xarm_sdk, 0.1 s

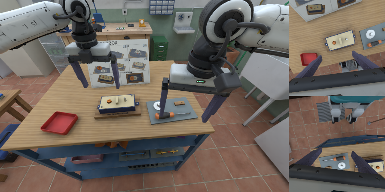R 370 -115 1074, 0 0 -100, 14 99 0, 125. L 515 198 1074, 0 0 -100, 0 -100 0, 128. Camera 151 3 1370, 71 2 -70, 3 -100 0
right.set_servo_cartesian([369.7, -115.4, 1074.1, -180.0, -0.1, 171.9])
right.set_gripper_position(829)
left.set_servo_cartesian([515.0, 198.4, 1073.6, 180.0, 0.0, 0.0])
left.set_gripper_position(850)

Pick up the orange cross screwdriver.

right.set_servo_cartesian([404.4, -116.4, 1048.2, -180.0, -0.1, 154.1])
right.set_gripper_position(704)
left.set_servo_cartesian([515.5, 198.5, 1073.2, 180.0, 0.0, -0.1])
